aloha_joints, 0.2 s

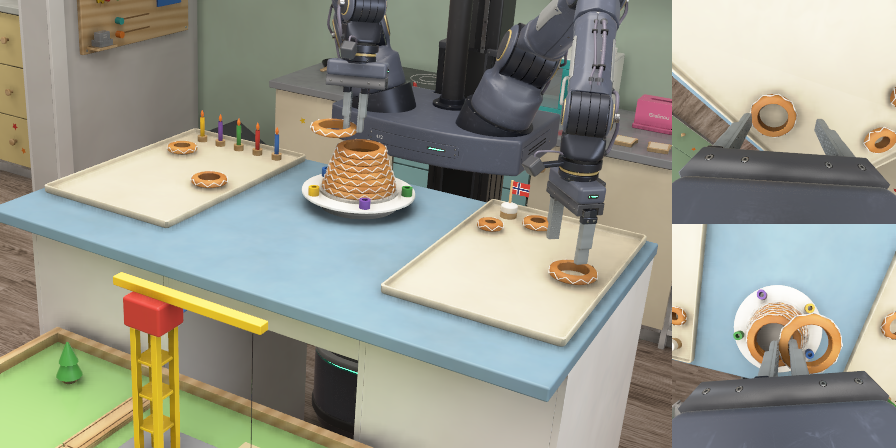R joints -28 38 5 95 -29 51 30, 468 13 159, 16 6 -98, 34 -94 0, 14. L joints 27 46 0 66 -20 61 -63, 538 466 59, 0 -1 -100, -71 -70 0, 91. Torso joints 460. Base. Camera 2039 865 704, -80 -45 -39, -50 86 5
[0.466, 0.796, 0.001, 1.152, -0.351, 1.058, -1.104, 0.83, -0.496, 0.670, 0.093, 1.658, -0.511, 0.898, 0.531, 0.13, 0.460, 0.000, 0.000, 0.000]

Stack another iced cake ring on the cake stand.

[0.491, 0.828, 0.003, 1.089, -0.347, 1.076, -1.138, 0.83, -0.569, 0.716, 0.094, 1.641, -0.512, 0.892, 0.611, 0.08, 0.460, 0.000, 0.000, 0.000]
